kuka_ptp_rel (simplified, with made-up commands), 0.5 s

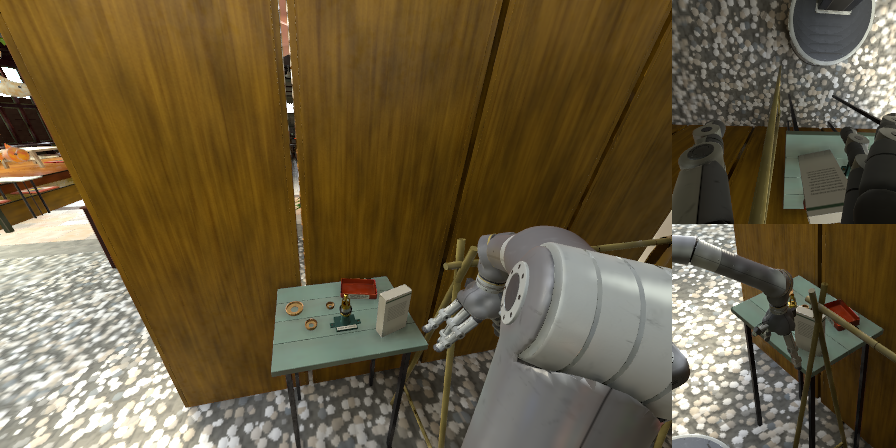R joints 53 10 13 106 -24 75 -150, 420 -311 218, 0 0 -100, 0 100 0, 152, tips 0 -93 176, 30 124 158, 0 90 178, -30 124 158. Torso joints 752. Base. Camera 31 143 776, 90 -14 -42, -15 -99 0

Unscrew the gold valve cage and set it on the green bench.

PTP_REL {A1 -1.91, A2 -2.02, A3 0.95, A4 2.60, A5 0.61, A6 -0.72, A7 3.53}
GRIP(133.7)
SET_thumb({thumb_x 0.0, thumb_y 13.0, thumb_z 0.2})
SET_middle({middle_x 0.0, middle_y -13.8, middle_z 0.4})
